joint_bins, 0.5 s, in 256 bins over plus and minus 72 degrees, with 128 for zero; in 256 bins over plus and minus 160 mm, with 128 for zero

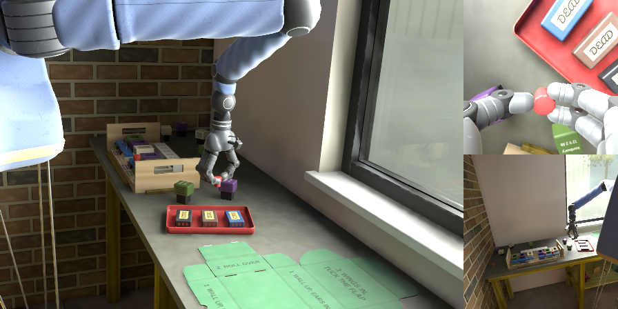R joints 100 39 -123 113 -63 -2 -15, 677 -212 954, 0 1 -100, -100 7 0, 14, tips 0 -18 157, 15 17 159, -15 19 160. Torso joints 844. Base. Camera -478 -1319 1518, 71 65 -28, 69 -72 6

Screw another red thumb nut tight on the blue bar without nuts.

133 129 128 134 126 130 97 0 128 128 128 128 128 128 128 128 128 128 128 128 128
